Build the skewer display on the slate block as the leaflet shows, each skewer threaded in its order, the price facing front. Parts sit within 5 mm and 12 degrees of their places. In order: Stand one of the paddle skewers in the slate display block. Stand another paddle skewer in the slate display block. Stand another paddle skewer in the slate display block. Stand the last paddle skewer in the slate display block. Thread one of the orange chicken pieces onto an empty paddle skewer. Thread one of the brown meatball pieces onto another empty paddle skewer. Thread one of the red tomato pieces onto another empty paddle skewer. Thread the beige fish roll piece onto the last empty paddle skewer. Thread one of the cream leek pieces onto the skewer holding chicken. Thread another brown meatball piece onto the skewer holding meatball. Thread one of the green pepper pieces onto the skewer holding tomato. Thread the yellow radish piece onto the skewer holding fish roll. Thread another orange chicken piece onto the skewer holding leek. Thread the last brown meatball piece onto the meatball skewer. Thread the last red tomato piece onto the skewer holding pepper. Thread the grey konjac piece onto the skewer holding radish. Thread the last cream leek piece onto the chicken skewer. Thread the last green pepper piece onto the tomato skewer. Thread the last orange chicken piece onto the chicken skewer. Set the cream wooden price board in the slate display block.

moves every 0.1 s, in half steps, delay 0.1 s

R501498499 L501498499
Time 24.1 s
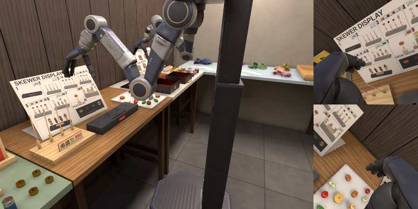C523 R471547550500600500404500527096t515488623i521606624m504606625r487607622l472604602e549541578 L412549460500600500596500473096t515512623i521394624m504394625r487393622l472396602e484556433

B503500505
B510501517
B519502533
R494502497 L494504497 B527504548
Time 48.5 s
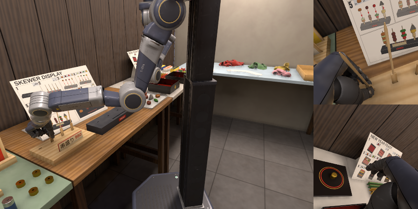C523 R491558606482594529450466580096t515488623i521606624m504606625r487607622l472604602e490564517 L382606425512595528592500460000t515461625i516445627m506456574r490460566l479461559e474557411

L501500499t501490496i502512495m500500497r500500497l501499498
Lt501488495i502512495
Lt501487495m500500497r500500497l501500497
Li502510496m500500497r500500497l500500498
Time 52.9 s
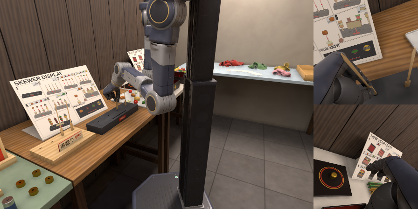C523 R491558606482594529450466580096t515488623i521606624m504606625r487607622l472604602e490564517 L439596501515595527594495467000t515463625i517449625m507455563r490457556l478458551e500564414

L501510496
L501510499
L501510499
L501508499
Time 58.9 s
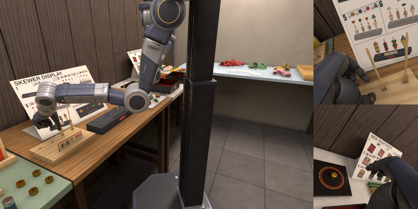C523 R491558606482594529450466580096t515488623i521606624m504606625r487607622l472604602e490564517 L386600432513595528592499461012t515472625i516434625m506456574r490460566l479461559e478559412

L508514511
L510520518
L513522521t500494500i500504500
L511520520i500505500
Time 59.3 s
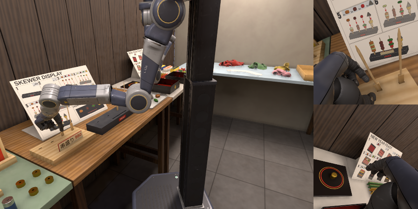C523 R491558606482594529450466580096t515488623i521606624m504606625r487607622l472604602e490564517 L387604435513595528592499461010t515471625i516435625m506456574r490460566l479461559e481560413

L508514514t500494500i500505500
L506506506t500495500i500505500
Lt500495500i500505500
L501500499t500495500i501505500
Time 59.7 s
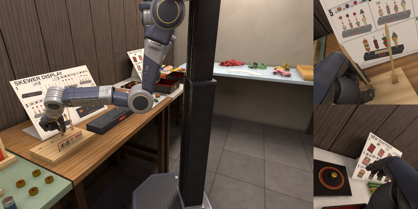C523 R491558606482594529450466580096t515488623i521606624m504606625r487607622l472604602e490564517 L388606437513595528592499461000t515464625i516442626m506457574r490460566l479461559e482560413

Lt500495500i501505500
Lt500495500i501505500
Lt500497499i500502499
Lt501493497i501507497m500500499r500500499l500500499
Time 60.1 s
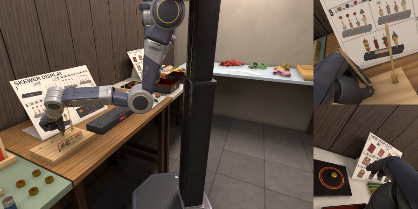C523 R491558606482594529450466580096t515488623i521606624m504606625r487607622l472604602e490564517 L388606437512595528592500461000t515461625i516445626m506457574r490460566l479461559e482560413

Lt501489496i502511496m501500497r500500497l500500497
Lt501488495i502512495
Lt501488496m500500497r500500497l501500497
Lm500500497r500500497
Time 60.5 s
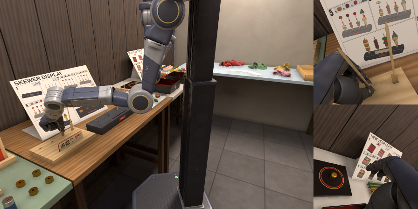C523 R491558606482594529450466580096t515488623i521606624m504606625r487607622l472604602e490564517 L388606437512595528592500461000t515459624i517446625m506456571r490460563l479461556e482560413

Lm500500497r500500497l501499498
L503496500m500500497r500500497l500500498
L503488500
L503476500m500500497r500499497l500500498
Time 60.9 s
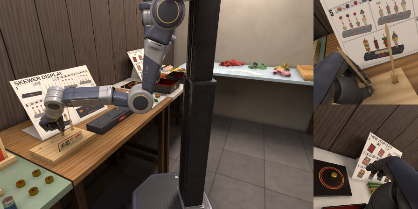C523 R491558606482594529450466580096t515488623i521606624m504606625r487607622l472604602e490564517 L388605438512595528592500461000t515459624i516445625m506456567r490460560l479460554e482560413

L501462499
L504452499m500500497l500499498
L517442500
L534436506m500499498r500499499l500499499
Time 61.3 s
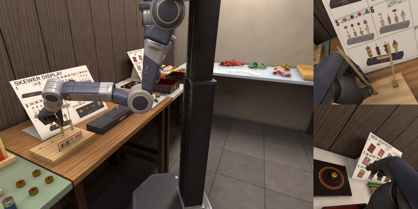C523 R491558606482594529450466580096t515488623i521606624m504606625r487607622l472604602e490564517 L389597437512595528592500461000t515459624i516445625m506456564r490459557l479460552e482560413

L561446513
L583462522
L590476535501502499500r499499499l500499500
L587484549
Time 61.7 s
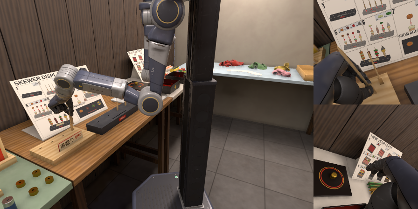C523 R491558606482594529450466580096t515488623i521606624m504606625r487607622l472604602e490564517 L405586442512595528592500461000t515459624i516445625m506455563r490458556l478459551e495563414

L574492564
L560494578
L550496585
L546500590
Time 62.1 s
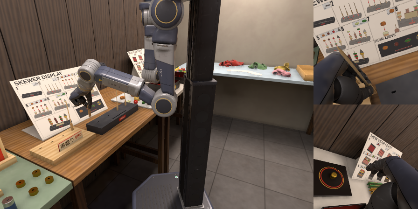C523 R491558606482594529450466580096t515488623i521606624m504606625r487607622l472604602e490564517 L419584459513595528592500461000t515459624i516445625m506455563r490458556l478458551e505564413

L542506591501500499500
L537514587
L533526574
L526534558
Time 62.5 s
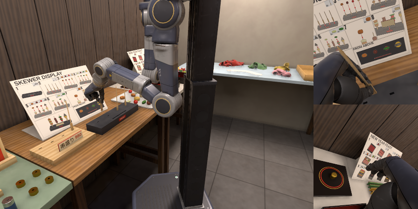C523 R491558606482594529450466580096t515488623i521606624m504606625r487607622l472604602e490564517 L427588477513595529592499461000t515459624i516445625m506455563r490458556l478458551e507564412

L517532537
L510524518
L506514506
hold
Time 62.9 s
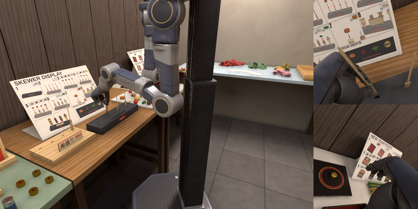C523 R491558606482594529450466580096t515488623i521606624m504606625r487607622l472604602e490564517 L429593483513595529592499461000t515459624i516445625m506455563r490458556l478458551e507564411

hold
L501498499
hold
L503504497500498500500
L506508497499494499500
L506512497497492500500
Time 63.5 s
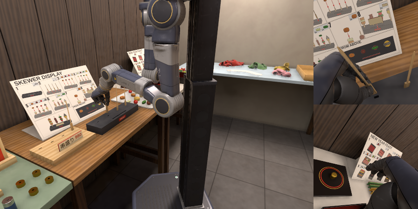C523 R491558606482594529450466580096t515488623i521606624m504606625r487607622l472604602e490564517 L430594483513595529592499462000t515459624i516445625m506455563r490458556l478458551e508564411

L506512497497494500500
L504510496
L503508497t503488496r500499500
L501510499
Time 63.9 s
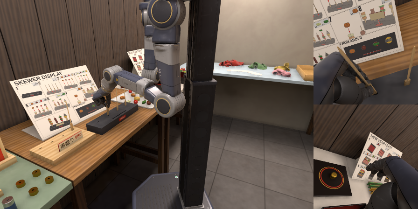C523 R491558606482594529450466580096t515488623i521606624m504606625r487607622l472604602e490564517 L430597482513595528594498465000t515459624i516445625m506455563r490458556l478458551e509564411

L501510499
L501510499
L501510499
L501506499
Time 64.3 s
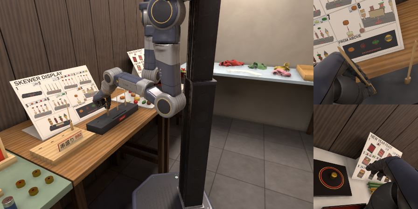C523 R491558606482594529450466580096t515488623i521606624m504606625r487607622l472604602e490564517 L430599482513595528594498465000t515459624i516445625m506455563r490457556l478458551e509564411

hold
hold
L501506499
L501512499
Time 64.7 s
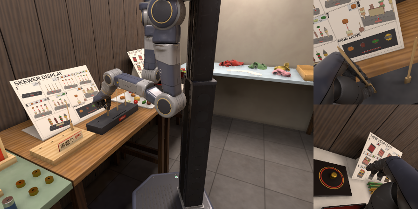C523 R491558606482594529450466580096t515488623i521606624m504606625r487607622l472604602e490564517 L430600482512595528594498465000t515459624i516445625m506455563r490457556l478458551e509564411

L501514499
L501512499
L501512499
L501512499t501491497i501509497
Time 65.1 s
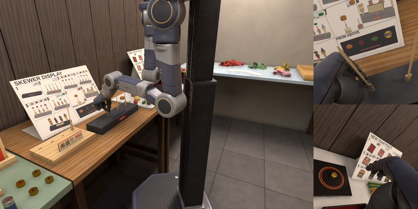C523 R491558606482594529450466580096t515488623i521606624m504606625r487607622l472604602e490564517 L430603482513595528594498465000t515459624i516445625m506455563r490457556l478458551e510564410

Lt500497499i500503499
L501502499t500501500i500499500
Lt500502500i500498500
Lt501503500i500497500
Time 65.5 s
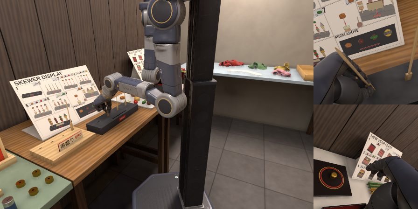C523 R491558606482594529450466580096t515488623i521606624m504606625r487607622l472604602e490564517 L430604482512595528594498465000t515461625i516444626m506455563r490457556l478458551e510564410

Lt501504500i500496500
Lt500507500i499494500m500502503r500501502l501502502
Li499496500m500503505r500502506l500501503
Lm500501507r500501504l501502505
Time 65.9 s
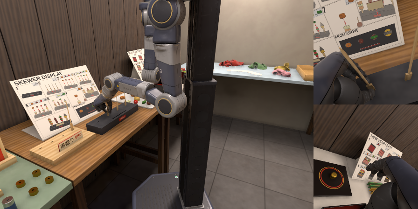C523 R491558606482594529450466580096t515488623i521606624m504606625r487607622l472604602e490564517 L430604482512595528594498465005t515467624i516438625m507457566r490459559l478459553e510564410

Lt500502500l500501503
Lm500500504r500500502
Lm500500502l500500502
Lm500500502r500500502
Lm500499502r500500502
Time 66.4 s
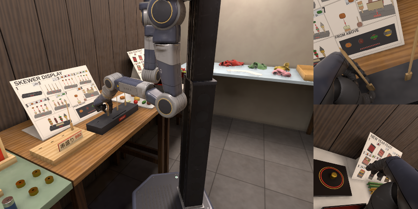C523 R491558606482594529450466580096t515488623i521606624m504606625r487607622l472604602e490564517 L430604482512595528594498465007t515469624i515438625m507457573r490459563l478460558e510564410

Lr500500502l501500502
L501498499m500499502r500500502
L499492490
L496484479t500503500i500497500r500501501
L489474466
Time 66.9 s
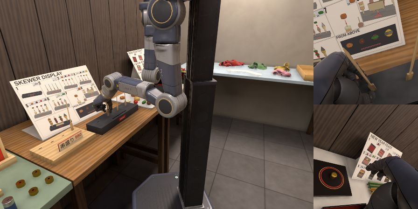C523 R491558606482594529450466580096t515488623i521606624m504606625r487607622l472604602e490564517 L430603480512595528594498465008t515470624i515437625m507456574r490459565l479461559e510564410

L483468455
L477466439
L470466426
L461470418501502501500
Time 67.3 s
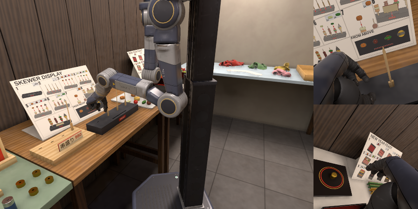C523 R491558606482594529450466580096t515488623i521606624m504606625r487607622l472604602e490564517 L424596468512595528594498465012t515472624i515435625m507456575r490460566l479461559e511564411

L454474413
L449478410500502500500
L446482413500504500500
L434486424
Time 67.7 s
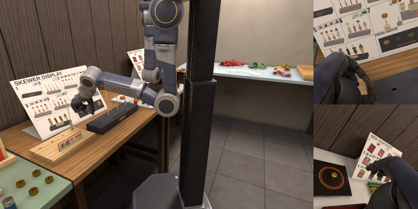C523 R491558606482594529450466580096t515488623i521606624m504606625r487607622l472604602e490564517 L413591449512595528593499463012t515472624i515435625m507456575r490460566l479461559e504564414

L424490437500502500500
L417496461501502501500
L418508485500502503500
L443530508499502501500
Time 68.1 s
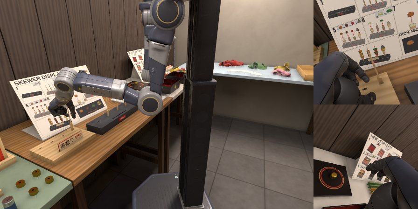C523 R491558606482594529450466580096t515488623i521606624m504606625r487607622l472604602e490564517 L395590440512595529592500461012t515472624i515435625m507456575r490460566l479461559e486562414

L474546520
L497542520
L506530514
hold
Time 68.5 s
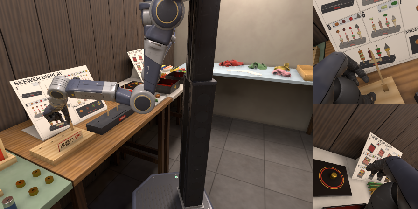C523 R491558606482594529450466580096t515488623i521606624m504606625r487607622l472604602e490564517 L392599444513595528592500461012t515472624i515435625m507456575r490460566l479461559e485561414

L504504501
hold
hold
L504506507
L506514514
